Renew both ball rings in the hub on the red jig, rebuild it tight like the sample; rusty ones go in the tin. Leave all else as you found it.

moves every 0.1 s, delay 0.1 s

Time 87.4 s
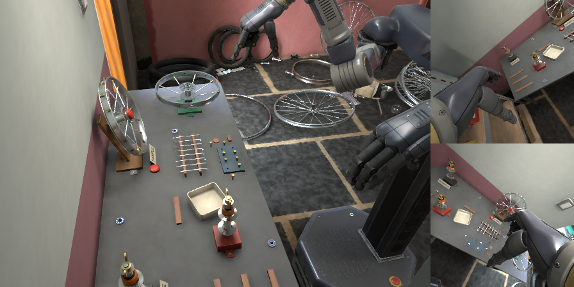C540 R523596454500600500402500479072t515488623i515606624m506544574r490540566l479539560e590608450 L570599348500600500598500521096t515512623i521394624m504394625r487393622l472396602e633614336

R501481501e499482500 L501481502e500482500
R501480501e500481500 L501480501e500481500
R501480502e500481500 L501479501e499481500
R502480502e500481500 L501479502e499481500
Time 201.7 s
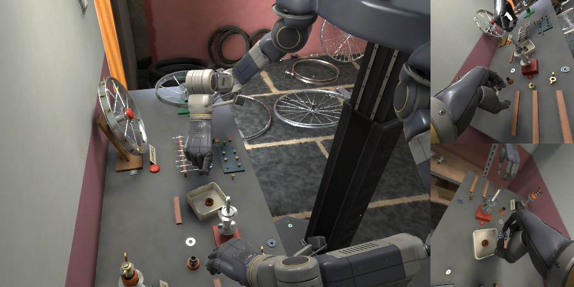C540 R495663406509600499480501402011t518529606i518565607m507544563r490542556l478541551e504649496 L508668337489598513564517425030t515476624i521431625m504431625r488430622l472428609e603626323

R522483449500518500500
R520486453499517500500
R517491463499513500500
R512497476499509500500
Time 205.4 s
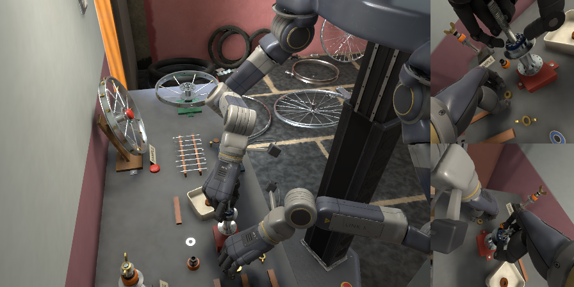C540 R505672379508600496451500413020t517523606i517571607m507544565r490541558l478540552e504650477 L512693357496600499598504518030t515476624i521431625m504431625r488430622l472428609e616649341

Rm500500506r500499506l501499505
Rm500500505
Rm499499505r500500504l500500503
R500495501r500500502 L500502501
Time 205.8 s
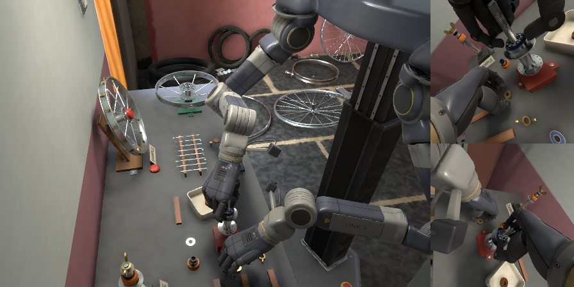C540 R505672379508600496451500413019t517523606i517571607m506543574r490540565l479539558e504650477 L512693357496600499598504518030t515476624i521431625m504431625r488430622l472428609e616649341

R500486501r500500502l500500502 L500507501
R501475501 L500511501
R501465501 L501512501
R497471512499499501500e489489502 L501509501t500491500i500508500m500508500r500508500l500508500
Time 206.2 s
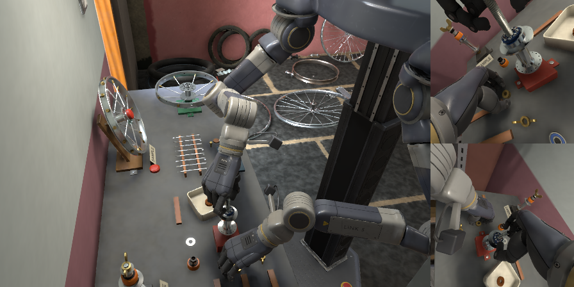C540 R505662379508600496451500413019t517523606i517571607m506543574r490540566l479539559e500646473 L512697357496600500598504518030t515476624i521431625m504431625r488430622l472428609e616650342

R491492533498496504500e503506533 Lt500488500i500511500m500511500r500512500l500512500
R486508551496494506500e525524556 Lt500490500i500509500m500508500r500508500l500509500
R484514558495493506500e556539556 Lt500494498i500502499m500500499r500505500l500505500
R485515557496493505500e582545538 Lt501490496i500502498m500499499
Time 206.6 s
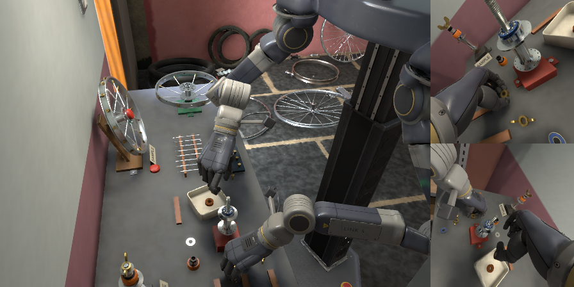C540 R499663401500599489459490409019t517523606i517571607m506543574r490540566l479539559e511655493 L512698357496600499598504518016t514469625i521438625m504438625r488441622l472439609e616650342

R486514552496494505500e595540511
R488511544496495505500e586527489 L500500500500500500500t501493499i500505499m500502500r500501500
R491509533498496504500e560514481 Lt501496500i500505500
R494506521499497502500
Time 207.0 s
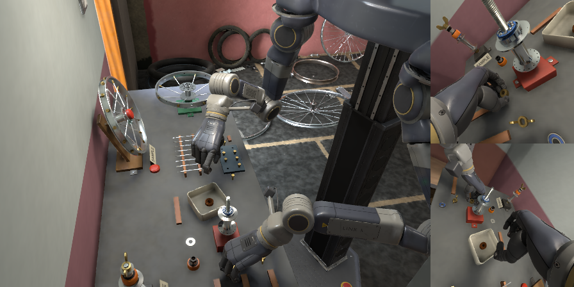C540 R493667417494598484466483408019t516523606i517571607m506543574r490540566l479539559e547668491 L512698357496600500598504518015t515468625i521437626m504438625r488442622l472440609e616650342

R498504510 Lt501495499i499504499
Lt501494498i499505498
Lt501493498m500502499
R501500501 Lt501492497
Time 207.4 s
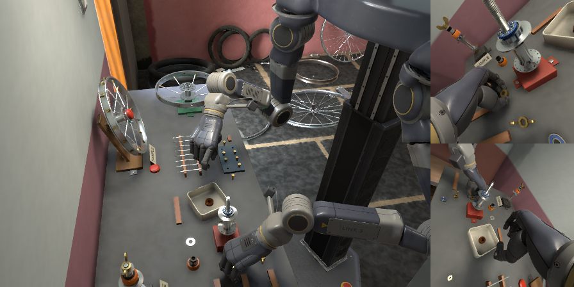C540 R493668419495598484467483407019t516523606i517571607m506543574r490540566l479539559e551668489 L512698357497600500598503518015t515468624i521438625m504438625r488442622l472440609e616650342

Lt501493498
L501499501i500504499
L501496501t501495499m500501500
L501492500
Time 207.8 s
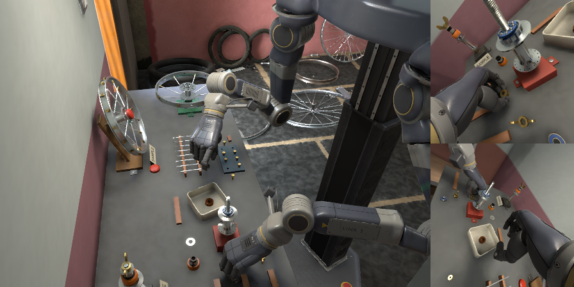C540 R493668419495599484467483407019t516523606i517571607m506543574r490540566l479539559e550668489 L512698357497600499598503518015t515469624i521437625m504438625r488442622l472440609e616650342

L500488500
L500486501
L501486501
L501488501
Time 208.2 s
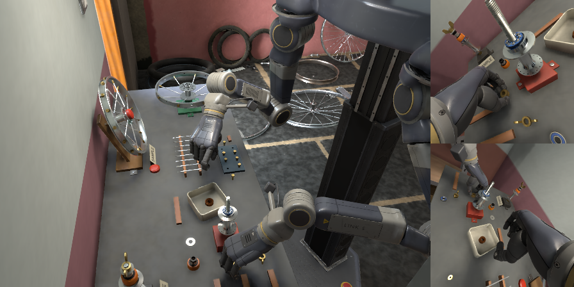C540 R493668419495599484467483407019t516523606i517571607m506543574r490540566l479539559e550668489 L512692357497600499598504518016t515469624i521437625m504438625r488442622l472440609e615649341

hold
hold
hold
hold
L500490501
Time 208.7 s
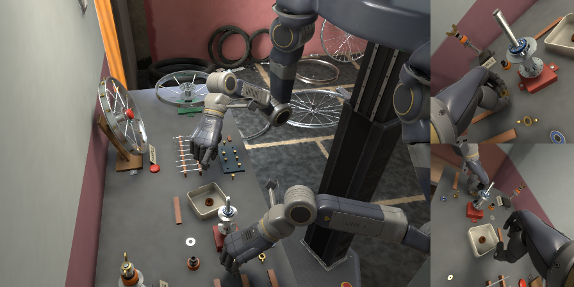C540 R493668419495599484467483407019t516523606i517571607m506543574r490540566l479539559e550668489 L512691357497600499598503518016t515469624i521437625m504438625r488442622l472440609e615648340

L500480501
L501468502500501500500e492487486
L500457504500503500500
L498448509500508500500
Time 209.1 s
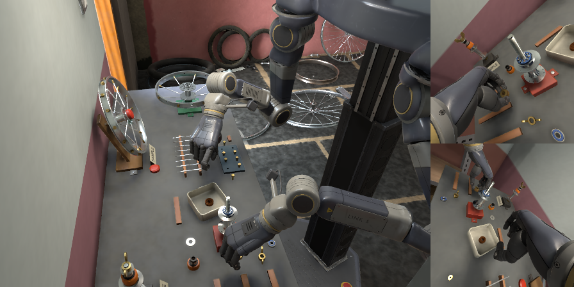C540 R493668419495599484467483407019t516523606i517571607m506543574r490540566l479539559e550668489 L512675358496600500599504515016t515469624i521437625m504438625r488442622l472440609e612644335

L497444515500513500500
L495448523500520500500
L493457530500526500500t500494499e472469481
L492468533500530500500t500493499i500505499m500502499
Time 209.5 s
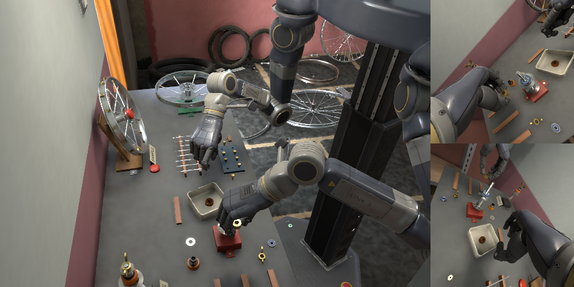C540 R493668419495599484467483407019t516523606i517571607m506543574r490540566l479539559e550668489 L509655369496600500598503482015t515469624i521437625m504438625r488442622l472440609e601632326

L491479533500531500500t500492498
L493490527500524500500
L496498518501516500500t501491498i499507498m501503499r500502500l500502500
L499501509501508500500t501493498i499506498
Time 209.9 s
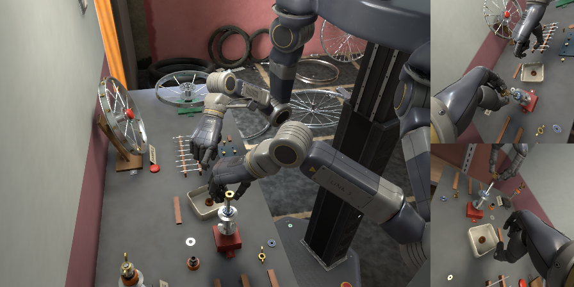C540 R493668419495599484467483407019t516523606i517571607m506543574r490540566l479539559e550668489 L506651378497600501588503452015t515468624i521437626m504438625r488443622l472440609e591626325

Lr500501500
Lm500503499
hold
hold
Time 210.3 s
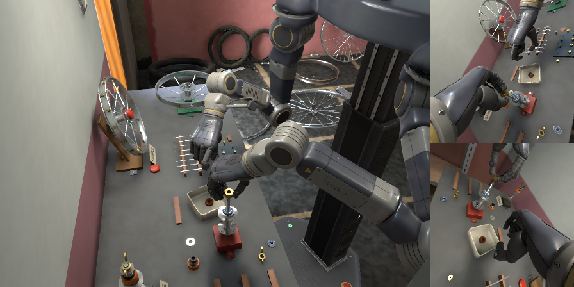C540 R493668419495599484467483407019t516523606i517571607m506543574r490540566l479539559e550668489 L506651379497600502587503451015t515469624i521438625m504439625r488444622l472442609e591627325

L500502501
L500504501
L501505501
L501504501
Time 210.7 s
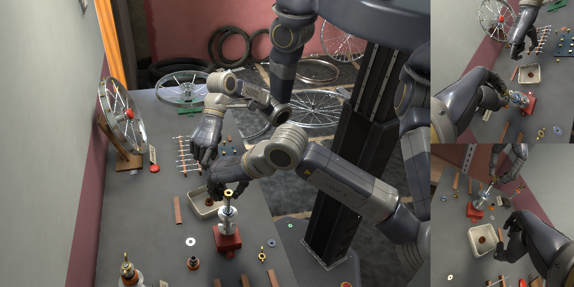C540 R493668419495599484467483407019t516523606i517571607m506543574r490540566l479539559e550668489 L506653379497600502587503451015t515469624i521438625m504439625r488444622l472442609e591628325

L501504501
L501505501
L501510500
L501516500e505506503
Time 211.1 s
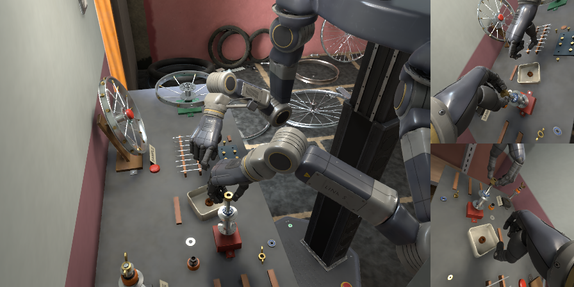C540 R493668419495599484467483407019t516523606i517571607m506543574r490540566l479539559e550668489 L506656379497600502587503451015t515469624i521438625m504439625r488444622l472442609e592629326

L501519501e506507503
L501519501
L501515501
L501510501
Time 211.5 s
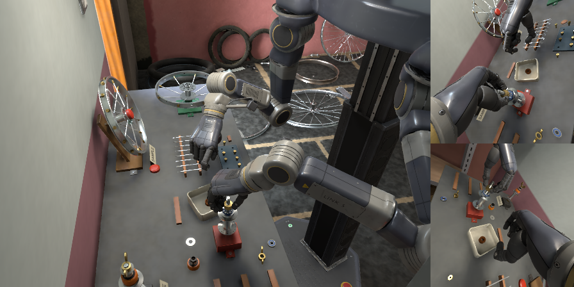C540 R493668419495599484467483407019t516523606i517571607m506543574r490540566l479539559e551668489 L506664379497600502587503451015t515469624i521438625m504439625r488444622l472442609e595633328

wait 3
L501500501t501496499i500503499m500501499
Lt500501500i500501500m500501500
Lt500502500i500498500m500498500r500498500l500498500
Lt500503500i500497500m500497500r500497500l500497500
Lt500503500i500496500m500496500r500496500l500496500
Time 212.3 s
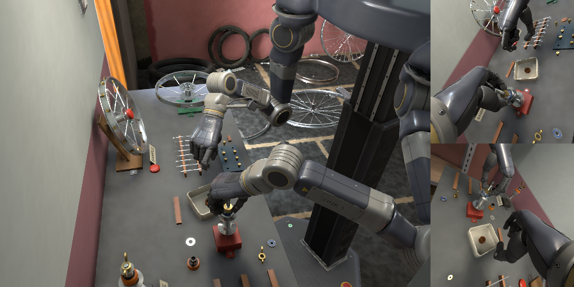C540 R493668419495599484467483407019t516523606i517571607m506543574r490540566l479539559e551668489 L506665379497600502587503451019t514471625i521436625m504437625r488442622l472440609e595633328

Li500498500r500497500l500497500
Lr500492500l500492500
hold
L499499497
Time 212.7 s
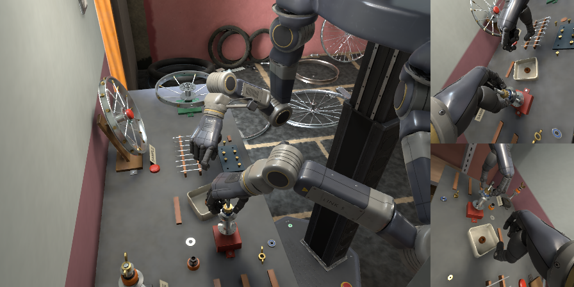C540 R493668419495599484467483407019t516523606i517571607m506543574r490540566l479539559e550668489 L506665379497600502587503451024t514473625i521434625m504434625r487435622l472433609e595633328

L495500492499500499500t501500500
L493501488499500498500
L492501487499501498500l501500500
L500500493499500499500
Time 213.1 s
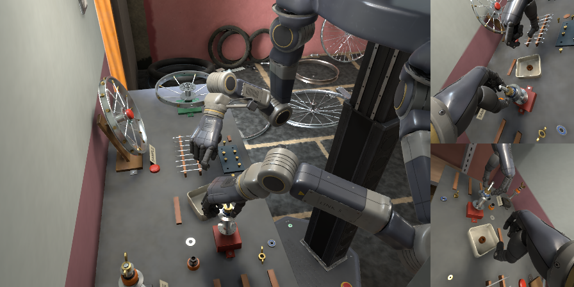C540 R493668419495599484467483407019t516523606i517571607m506543574r490540566l479539559e550668489 L503666374500600501587501450024t515473624i521434625m504434625r487433622l472431609e593632327

L515500504
L524500518i500499500e512504501
R502499501500500501500 L523500532i500501500
L513500535500501499500i501509499
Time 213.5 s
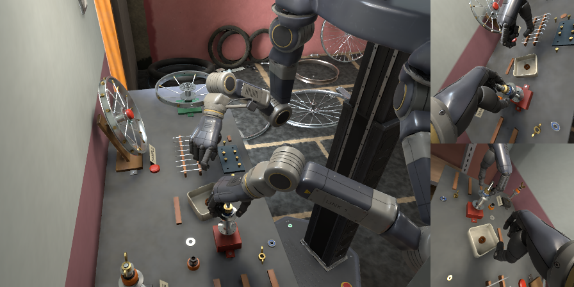C540 R493668419494599484467483407019t516523606i517571607m506543574r490540566l479539559e551668489 L509666380499600500587501452029t515473624i521430626m503427627r487433622l473431609e597633328

L499500526
L485500506i500501500r501503499
L476500483i500499500
L480500471
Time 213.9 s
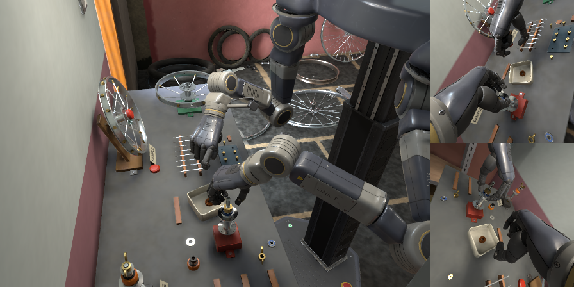C540 R493668419494598484467483407019t516523606i517571607m506543574r490540566l479539559e551668489 L504666383500600500587500451024t516473625i521434626m504434625r488433621l473431609e590633329

R500500500 L492500468e507493494
L504499475t491495499
L519500496
L524499517t499499500
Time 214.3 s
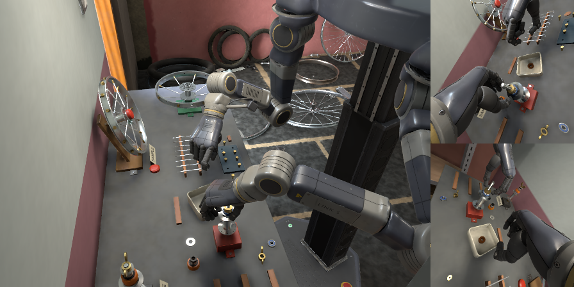C540 R493668418494599484467483407019t516523606i517571607m506543574r490540566l479539559e551668489 L506666375499600500587501451027t514473624i521428626m504434625r488433621l473431609e595632327

L522499533
L513500536t501500500i500509498
L500501527
L486500506i500501500
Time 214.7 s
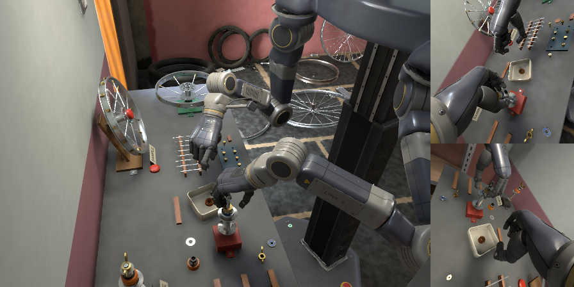C540 R493668419494598484467483407019t516523606i517571607m506543574r490540566l479539559e551668489 L509666386500600500587500451023t515473624i521434625m504434625r488433621l473431609e593634329

L477500483e487491497
L480500471
L491500468
L504499476t492495499
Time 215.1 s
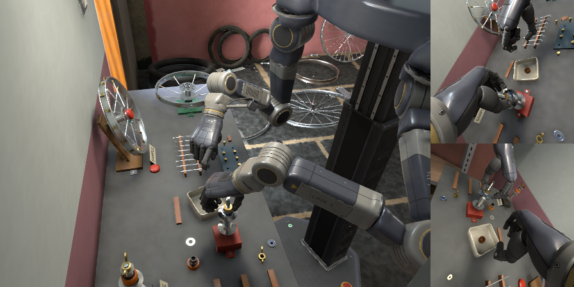C540 R493668419494599484467483407019t516523606i517571607m506543574r490540566l479539559e550668489 L502666375500600500587500451025t516475625i521434625m504434625r488433621l473431609e591632328

L519500497
L525500517t499499500
L523499533t501500500e503505503
L513500535t501500500e491502503
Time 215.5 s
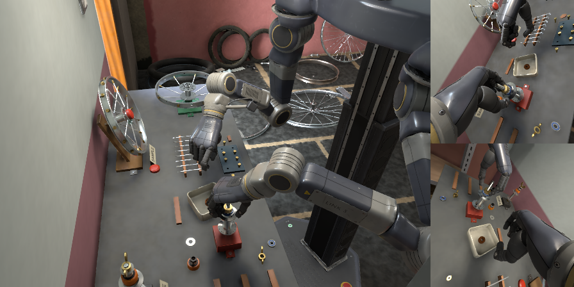C540 R493668419494599484467483407019t516523606i517571607m506543574r490540566l479539559e551668489 L509666380499600500587501451029t514473624i521431626m503427627r488433621l473431609e596634328

L499501526i500504499
L486500506i500501500
L477500484r500501500
L480500471i500499500
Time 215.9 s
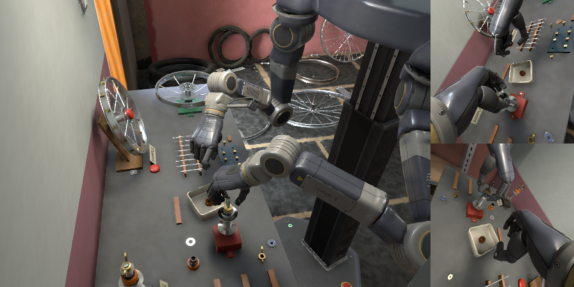C540 R493668419494598484467483407019t516523606i517571607m506543574r490540566l479539559e551668489 L504666382501600501587500450026t520475625i521434625m504434625r488433621l473431609e590633329

L492500468
L504499475t492495499
L518500497e517501497
L524500518t499499500
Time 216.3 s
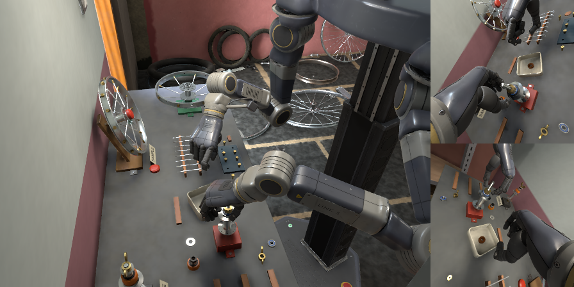C540 R493668418494599484467483407019t516523606i517571607m506543574r490540566l479539559e551668489 L506666375499600500587501451026t515473624i520428626m504434625r488433621l473431609e595633327

L523499533
L514500535i501509499
L499501526
L485500506i500501500
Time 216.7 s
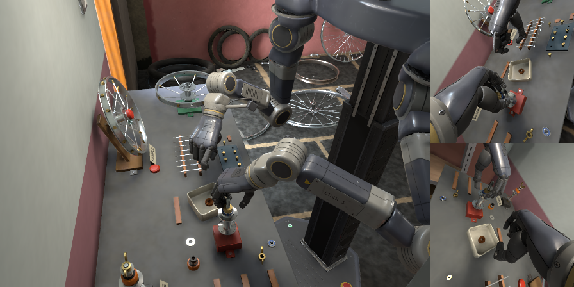C540 R493668419494598484467483407019t516523606i517571607m506543574r490540566l479539559e551668489 L508666386500600500587500451023t514473624i521435625m504434625r488433622l473431609e593635329

L476499483
L480500471e497491495
L492500468i500499500
L504500474t491495499
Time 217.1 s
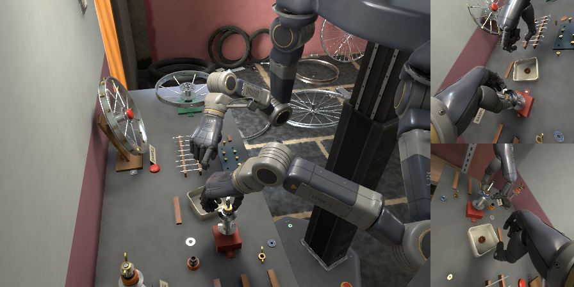C540 R493668419494598484467483407019t516523606i517571607m506543574r490540566l479539559e551668489 L502666376500600500587500451027t517476625i521434625m504434625r488433622l473431609e591632328

L518500497
L524499518t500499500
L523499533
L514500535i500508499
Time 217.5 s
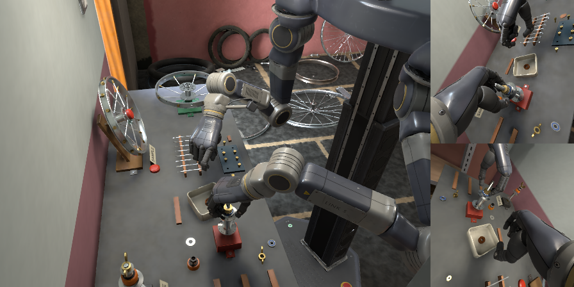C540 R493668418494599484467483407019t516523606i517571607m506543574r490540566l479539559e551668489 L509666380499600500587501451028t515473624i521431626m503427627r488433622l473431609e596635329

L499501526e482499503
L485500506i500501500e481493500
L477500483
L481500471
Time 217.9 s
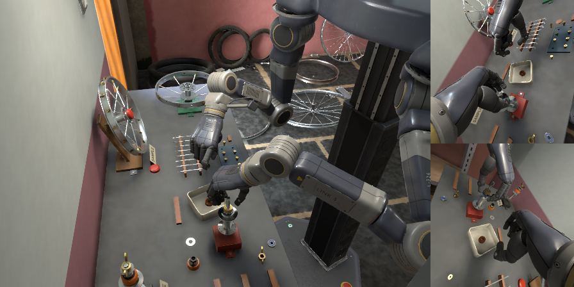C540 R493668419494598484467483407019t516523606i517571607m506543574r490540566l479539559e551668489 L504666383500600500587500451024t516473625i521434625m504434625r488433622l473431609e590633329

L492500468
L497500472t492496499
L500500488t496496499
L501499498t499499500
